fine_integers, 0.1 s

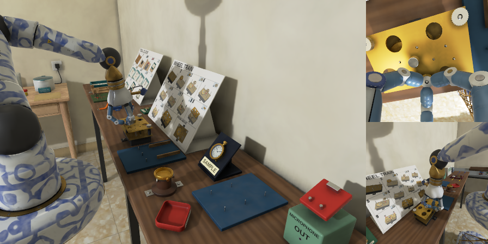R 365 288 932, 14 4 -99, -69 -71 -13, 13, tips 0 -15 133, 13 7 132, -12 7 132. Base. Camera 189 -604 1303, 39 84 -38, 90 -43 -1
36548,28803,93178,-28152,11564,-1799,1271,0,-1457,13339,1303,686,13176,-1212,656,13183,0,0,0

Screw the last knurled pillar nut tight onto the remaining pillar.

36546,28822,93649,-28702,10303,-1864,1418,0,-1608,13335,1404,737,13175,-1313,704,13180,4,12,0
